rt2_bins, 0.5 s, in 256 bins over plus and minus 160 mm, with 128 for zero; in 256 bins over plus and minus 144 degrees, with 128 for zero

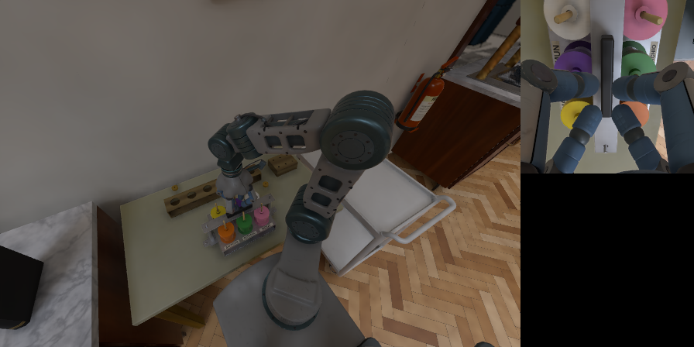R 367 8 176, -3 -1 -100, -70 71 1, 24, tips 0 -24 155, 19 0 154, 0 19 154, -21 0 154. Base. Camera 8 125 754, 57 -32 -76, -49 -87 0

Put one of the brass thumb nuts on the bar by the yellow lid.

0 169 68 146 128 127 136 199 128 127 129 132 128 129 128 131 129 126 128 129 128 128 128
